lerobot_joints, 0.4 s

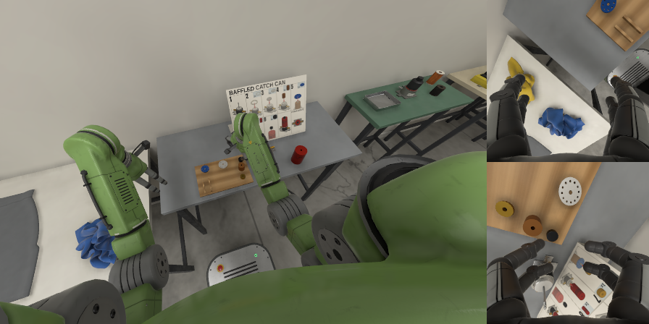R joints -6 -14 61 68 140 117 120, 561 -145 97, 33 3 -94, 84 45 31, 57, tips 18 -42 144, 18 31 131, -18 31 132, -18 -31 132. L joints 5 -28 83 74 117 152 149, 483 235 196, 26 3 -97, -76 -61 -22, 126, tips 18 74 147, 18 -74 147, -18 -74 147, -18 74 147. Torso joints 753. Base. Head -17 57. Camera 98 -21 736, 51 -16 -84, -30 -95 0
{"right_j1.pos": -6.5, "right_j2.pos": -14.0, "right_j3.pos": 60.9, "right_j4.pos": 68.2, "right_j5.pos": 140.1, "right_j6.pos": 117.3, "right_j7.pos": 119.9, "right_grip.pos": 45, "right_thumb_x.pos": 18.2, "right_thumb_y.pos": -42.0, "right_thumb_z.pos": 143.9, "right_index_x.pos": 18.4, "right_index_y.pos": 31.0, "right_index_z.pos": 131.4, "right_middle_x.pos": -18.4, "right_middle_y.pos": 31.1, "right_middle_z.pos": 132.2, "right_ring_x.pos": -18.4, "right_ring_y.pos": -31.1, "right_ring_z.pos": 132.2, "left_j1.pos": 5.3, "left_j2.pos": -28.2, "left_j3.pos": 83.5, "left_j4.pos": 74.0, "left_j5.pos": 116.6, "left_j6.pos": 151.7, "left_j7.pos": 149.4, "left_grip.pos": 100, "left_thumb_x.pos": 18.4, "left_thumb_y.pos": 74.0, "left_thumb_z.pos": 146.6, "left_index_x.pos": 18.4, "left_index_y.pos": -74.1, "left_index_z.pos": 146.5, "left_middle_x.pos": -18.4, "left_middle_y.pos": -74.1, "left_middle_z.pos": 146.5, "left_ring_x.pos": -18.4, "left_ring_y.pos": 74.1, "left_ring_z.pos": 146.5, "t1.pos": 753.0, "forward.pos": 0.0, "left.pos": 0.0, "turn_left.pos": 0.0, "pan.pos": -17.5, "tilt.pos": 57.4}

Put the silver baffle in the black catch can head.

{"right_j1.pos": -13.7, "right_j2.pos": -2.3, "right_j3.pos": 57.7, "right_j4.pos": 54.8, "right_j5.pos": 134.5, "right_j6.pos": 127.8, "right_j7.pos": 126.8, "right_grip.pos": 33, "right_thumb_x.pos": 18.2, "right_thumb_y.pos": -32.6, "right_thumb_z.pos": 139.0, "right_index_x.pos": 18.4, "right_index_y.pos": 23.6, "right_index_z.pos": 129.1, "right_middle_x.pos": -18.4, "right_middle_y.pos": 24.9, "right_middle_z.pos": 129.3, "right_ring_x.pos": -18.4, "right_ring_y.pos": -24.3, "right_ring_z.pos": 128.9, "left_j1.pos": 5.3, "left_j2.pos": -28.3, "left_j3.pos": 83.5, "left_j4.pos": 74.0, "left_j5.pos": 116.6, "left_j6.pos": 151.7, "left_j7.pos": 149.4, "left_grip.pos": 100, "left_thumb_x.pos": 18.4, "left_thumb_y.pos": 74.0, "left_thumb_z.pos": 146.6, "left_index_x.pos": 18.4, "left_index_y.pos": -74.1, "left_index_z.pos": 146.5, "left_middle_x.pos": -18.4, "left_middle_y.pos": -74.1, "left_middle_z.pos": 146.5, "left_ring_x.pos": -18.4, "left_ring_y.pos": 74.1, "left_ring_z.pos": 146.5, "t1.pos": 753.0, "forward.pos": -0.1, "left.pos": 0.0, "turn_left.pos": 0.0, "pan.pos": -17.5, "tilt.pos": 57.4}
